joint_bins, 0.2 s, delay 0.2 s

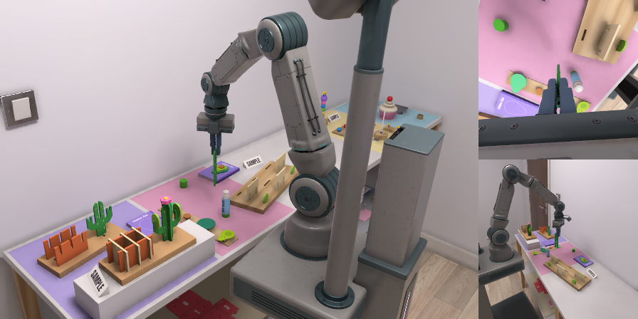R joints -3 15 -21 115 6 51 42, 469 -114 197, 0 -1 -100, -89 -45 1, 4. Torso joints 504. Base. Camera -350 940 831, 51 -74 -45, -82 -58 2

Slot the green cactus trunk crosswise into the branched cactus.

117 131 138 117 125 135 125 0 128 128 128 128
